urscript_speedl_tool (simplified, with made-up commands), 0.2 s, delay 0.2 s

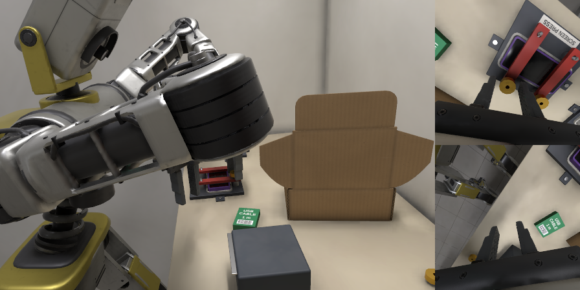R -89 311 560, 0 100 0, 62 0 78, 32. L 14 372 771, 0 100 0, -34 0 94, 42. Base. Camera 423, -3 35 94, 100 9 0

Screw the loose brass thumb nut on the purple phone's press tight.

right: speedl(in_tool([0.000, 0.000, 0.000, 0.00, 0.00, 0.00]), a=5)
right: rq_move(180)
left: speedl(in_tool([0.001, -0.001, -0.001, -0.01, 0.00, -0.97]), a=5)
left: rq_move(212)
set_base([0.000, 0.000, 0.00])
